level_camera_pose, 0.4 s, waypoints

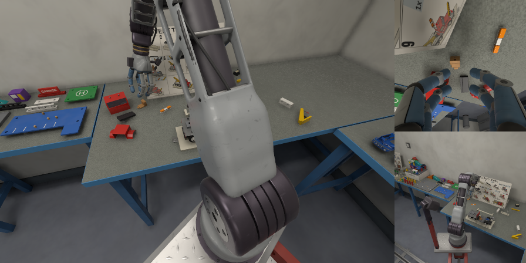R -245 387 595, -21 95 -24, 71 -2 -70, 35, tips 18 -26 146, 18 26 146, -18 25 147, -18 -26 146. Base. Camera 1271, 0 73 68, 100 0 0
R439597399479595476571498430035t500500500i500500500m500500500r500500500 B500500500

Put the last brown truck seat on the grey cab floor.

R435610399476594475571500430035m500500499
